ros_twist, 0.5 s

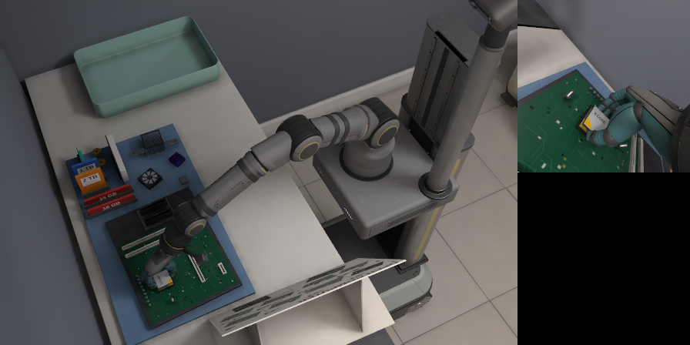R 699 80 49, 0 0 -100, 100 4 0, 36, tips 13 13 104, 20 62 105, 6 62 105. Base. Camera 729 775 1398, -23 -53 -81, -90 43 -2

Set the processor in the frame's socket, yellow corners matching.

twist: {linear: {x: 0.000, y: -0.001, z: -0.011}, angular: {x: 0.02, y: -0.02, z: 0.00}}
gripper: {position: 0.021}
thumb: {thumb_x: 0.000, thumb_y: 0.000, thumb_z: 0.000}
index: {index_x: 0.000, index_y: 0.000, index_z: 0.000}
middle: {middle_x: 0.000, middle_y: 0.000, middle_z: 0.000}
cmd_vel: {linear: {x: 0.000, y: 0.000}, angular: {z: 0.000}}
